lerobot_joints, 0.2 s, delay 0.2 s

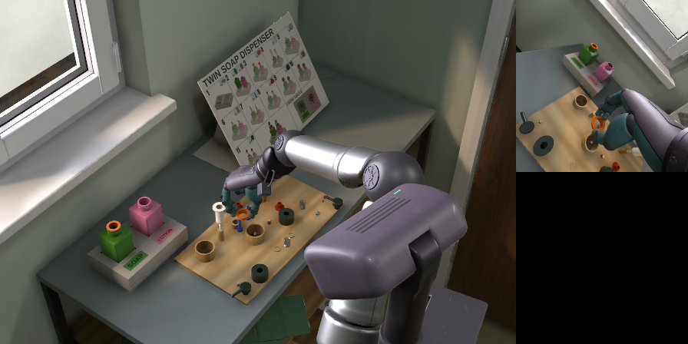R joints 90 34 48 95 9 40 -65, 431 -344 145, 0 0 -100, 99 12 0, 24, tips 15 25 124, 24 64 125, 7 63 125, -10 43 56, -22 41 51. Torso joints 606. Base. Camera -155 716 1354, 34 -66 -67, -89 -45 -1
{"j1.pos": 89.8, "j2.pos": 34.3, "j3.pos": 48.0, "j4.pos": 95.2, "j5.pos": 9.3, "j6.pos": 40.0, "j7.pos": -64.6, "grip.pos": 25, "thumb_x.pos": 15.2, "thumb_y.pos": 24.7, "thumb_z.pos": 124.1, "index_x.pos": 23.8, "index_y.pos": 63.9, "index_z.pos": 125.3, "middle_x.pos": 6.5, "middle_y.pos": 63.4, "middle_z.pos": 125.0, "ring_x.pos": -10.0, "ring_y.pos": 42.9, "ring_z.pos": 55.9, "little_x.pos": -21.8, "little_y.pos": 41.5, "little_z.pos": 51.4, "t1.pos": 606.5, "forward.pos": 0.0, "left.pos": 0.0, "turn_left.pos": 0.0}

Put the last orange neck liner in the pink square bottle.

{"j1.pos": 64.5, "j2.pos": 31.5, "j3.pos": 33.2, "j4.pos": 87.6, "j5.pos": 3.4, "j6.pos": 33.0, "j7.pos": -34.5, "grip.pos": 10, "thumb_x.pos": 16.7, "thumb_y.pos": 36.6, "thumb_z.pos": 121.3, "index_x.pos": 22.8, "index_y.pos": 57.3, "index_z.pos": 123.5, "middle_x.pos": 6.2, "middle_y.pos": 58.1, "middle_z.pos": 123.3, "ring_x.pos": -10.2, "ring_y.pos": 43.2, "ring_z.pos": 55.6, "little_x.pos": -21.1, "little_y.pos": 40.7, "little_z.pos": 52.2, "t1.pos": 606.5, "forward.pos": 0.0, "left.pos": 0.0, "turn_left.pos": 0.0}
